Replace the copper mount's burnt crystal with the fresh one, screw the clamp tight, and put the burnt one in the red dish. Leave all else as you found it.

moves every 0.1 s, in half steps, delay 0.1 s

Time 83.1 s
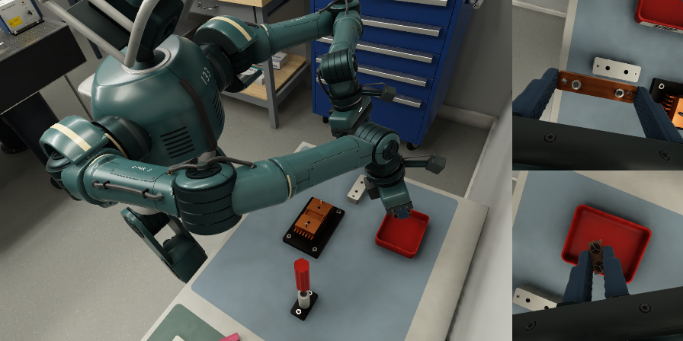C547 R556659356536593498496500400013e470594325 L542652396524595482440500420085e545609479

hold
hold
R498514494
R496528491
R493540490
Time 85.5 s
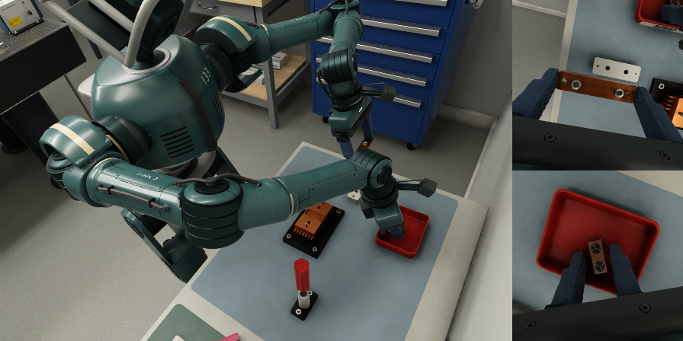C547 R554672354536593498495500400028e470600324 L542652396524595482440500420085e545609479

R490440493500498500500
R475426487500496500500
R451424472501494502500
R432430461500492503500
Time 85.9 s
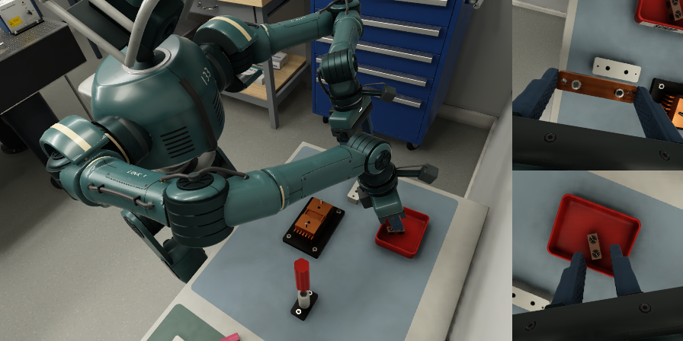C547 R551659352536593499497500400028e467594321 L542652396524595482440500420085e545609479

R423434456500490503500
R422436457500488503500e426454443
R420436455500488503500
R420436455500490503500
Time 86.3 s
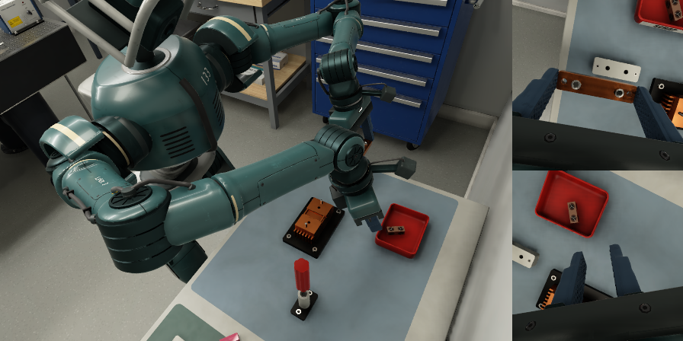C547 R535645343535594501505499400028e453584308 L542652396524595482440500420085e545609479

R420436455501490504500
R420438455501488504500
R416446453500488503500
R412456451500490503500
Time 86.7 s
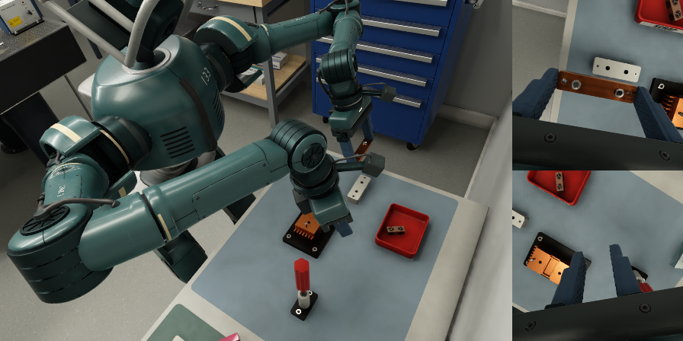C547 R518632334533594504513499401028e436578298 L542652396524595482440500420085e545609479

R407474448501490504500
R404490447501488504500e401514470
R403504446500488503500e397524473
R403510446500490503500e396532479
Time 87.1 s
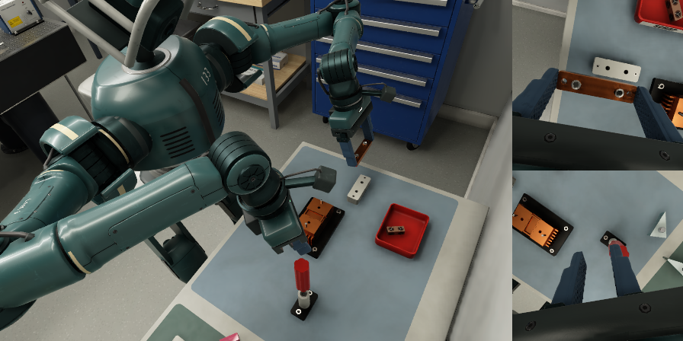C547 R498627324532595506521500402028e415579291 L542652396524595482440500420085e545609479

R408530449500490503500e402542484
R416552453500488503500
R426568459500488503500
R430574461500490503500
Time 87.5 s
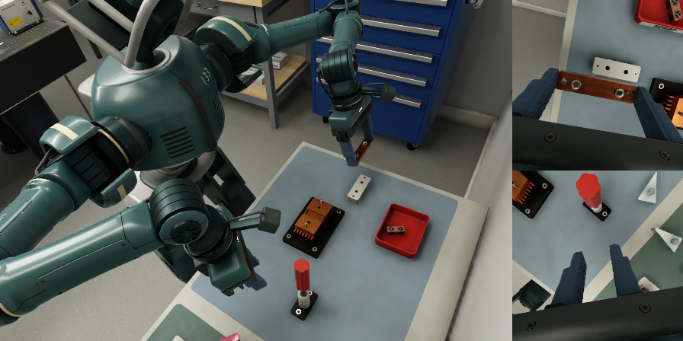C547 R480635314530595508528499404028e394588288 L542652396524595482440500420085e545609479

R431578462500490503500
R432578464501490502500
R443576471501490502500
R457574477501492502500
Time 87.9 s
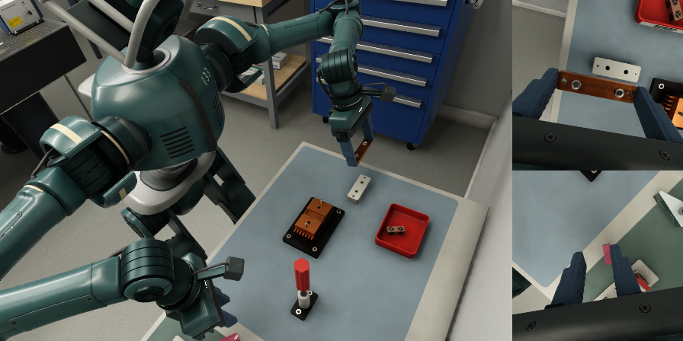C547 R465651306529595511535500406028e377600289 L542652396524595482440500420085e545609479

R477560487
R491542494
R497522500
R500508500
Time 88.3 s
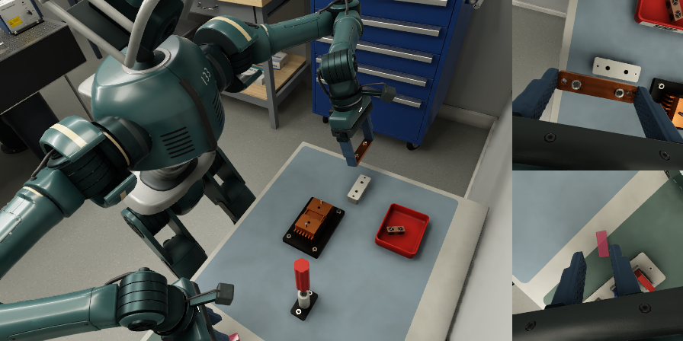C547 R461662304528595512538500407028e371605291 L542652396524595482440500420085e545609479

hold
hold
R504514499498504501500
R506530498498508501500
R508542497500510500500
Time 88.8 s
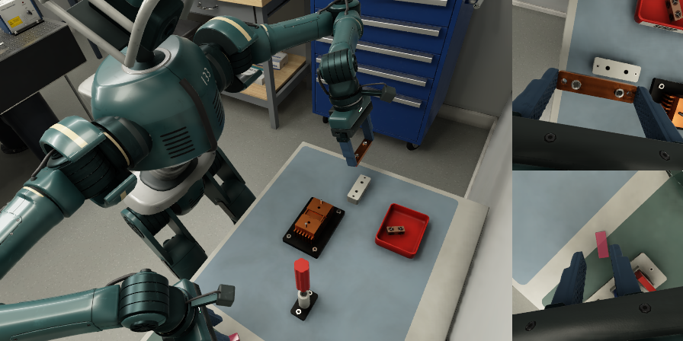C547 R461664303528595511537500407028e372605291 L542652396524595482440500420085e545609479

R508544497500508500500
R506536501500506500500e512500496
R504526502e508496497
R503512500
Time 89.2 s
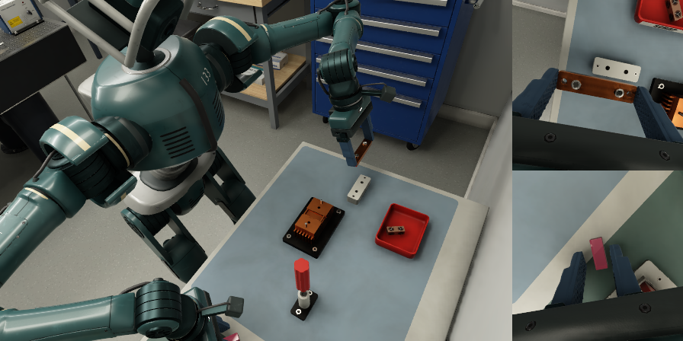C547 R463672303528596510531500405028e374606290 L542652396524595482440500420085e545609479

hold
hold
R500500500500500500482
hold
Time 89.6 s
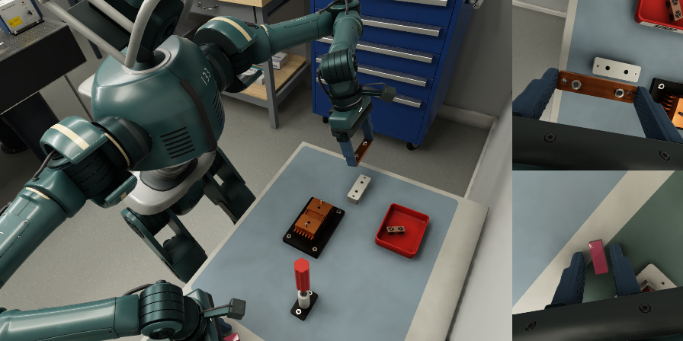C547 R463674303528595509531500405028e375606289 L542652396524595482440500420085e545609479

hold
hold
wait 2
R500498500
R500488500
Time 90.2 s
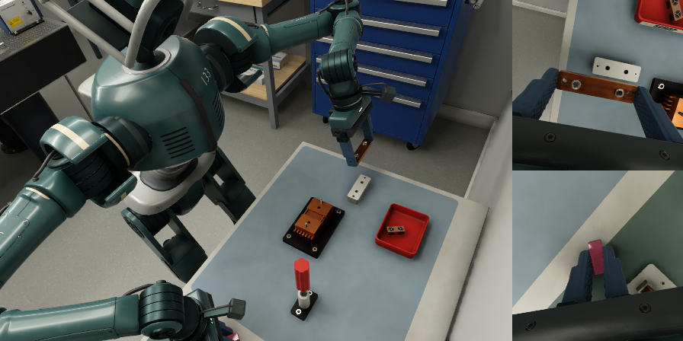C547 R463674303528595509531500405013e375606289 L542652396524595482440500420085e545609479

R500476500
R500462500
R500454500
R500458500
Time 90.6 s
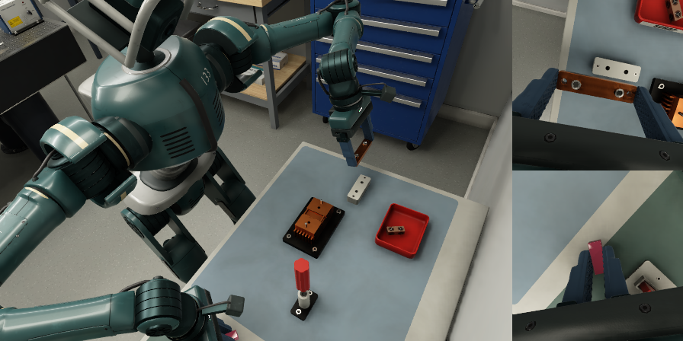C547 R463669303528595509531500405013e374605290 L542652396524595482440500420085e545609479

R500470500
R500484500
hold
hold
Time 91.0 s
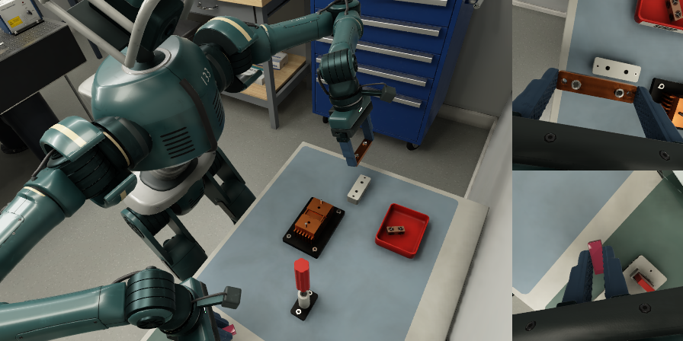C547 R463663303528595509531500405013e374604290 L542652396524595482440500420085e545609479

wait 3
R500502500
hold
R499502498
hold
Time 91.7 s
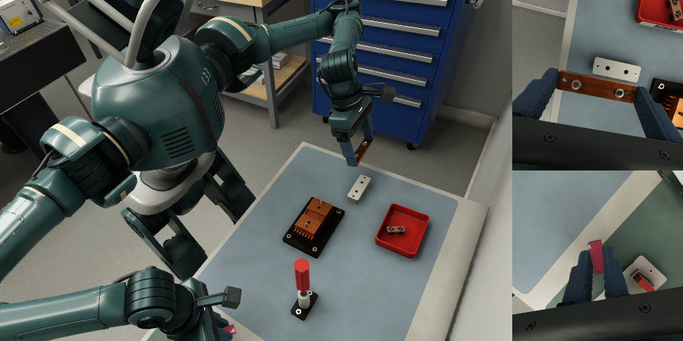C547 R463663303528595509531500405013e374604290 L542652396524595482440500420085e545609479

hold
R507486510500504500500
R515470519498510501500
R526450533500518503500
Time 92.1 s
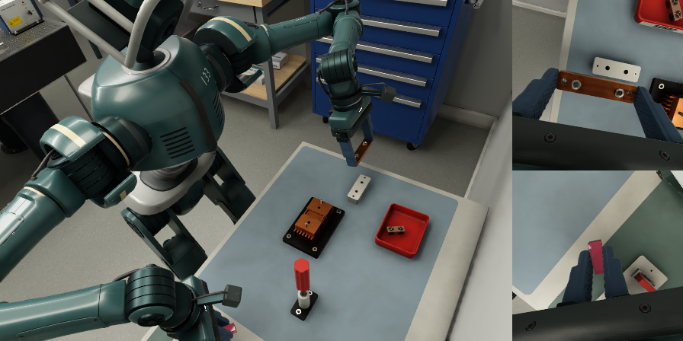C547 R464661304528595509529500404013e374604290 L542652396524595482440500420085e545609479

R534434542500526503500
R540424550500530503500e560446489
R543422553500530503500
R545424556500530500500
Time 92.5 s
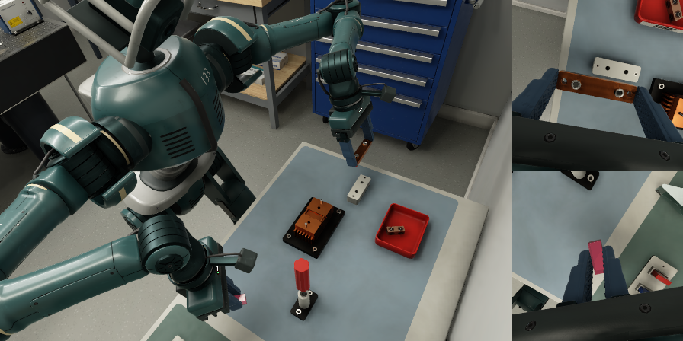C547 R471647313527596503511500401013e384597288 L542652396524595482440500420085e545609479

R549432561500532500500
R555446569500532500500
R560464575500532500500
R562492578500532500500e607444531
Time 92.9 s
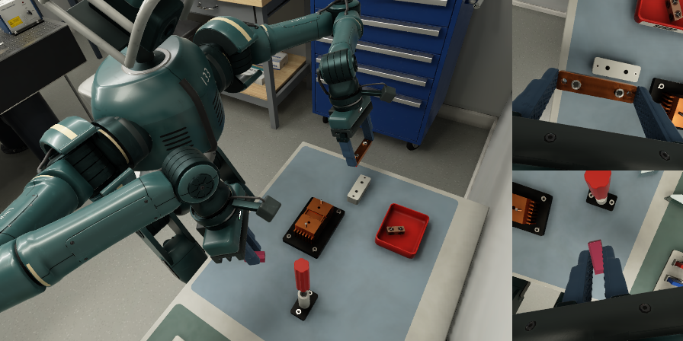C547 R482634327526596497488500401013e401583288 L542652396524595482440500420085e545609479

R561516579500532497500e610454539
R560532578500530497500e610468545
R561540577500530497500
R560546575500530497500 L500500500
